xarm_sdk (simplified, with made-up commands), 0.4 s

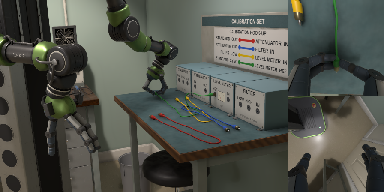R 216 -231 928, 22 -2 -97, 97 -9 23, 126, tips 0 -75 146, 12 74 147, -12 74 147. L 141 625 857, -3 5 -100, -80 -60 0, 6, tips 0 14 126, 12 -9 129, -12 -10 130. Base. Camera 707 -903 1257, -37 90 -24, 93 37 -5
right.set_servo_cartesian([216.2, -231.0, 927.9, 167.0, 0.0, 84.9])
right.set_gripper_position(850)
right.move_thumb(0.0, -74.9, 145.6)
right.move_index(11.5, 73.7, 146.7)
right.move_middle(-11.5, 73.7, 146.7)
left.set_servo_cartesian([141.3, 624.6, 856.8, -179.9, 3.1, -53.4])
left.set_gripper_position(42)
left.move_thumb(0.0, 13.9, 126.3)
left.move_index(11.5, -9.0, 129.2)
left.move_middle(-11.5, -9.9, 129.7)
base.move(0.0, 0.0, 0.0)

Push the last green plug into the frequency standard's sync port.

right.set_servo_cartesian([216.1, -231.5, 927.7, 166.9, -0.1, 84.9])
right.move_index(11.5, 73.6, 146.7)
right.move_middle(-11.5, 73.6, 146.8)
left.set_servo_cartesian([150.8, 645.0, 874.8, -179.9, 3.0, -73.3])
left.set_gripper_position(0)
left.move_thumb(0.0, 1.3, 119.0)
left.move_index(11.5, 1.0, 123.8)
left.move_middle(-11.5, 1.9, 123.2)
base.move(0.0, 0.1, 0.0)
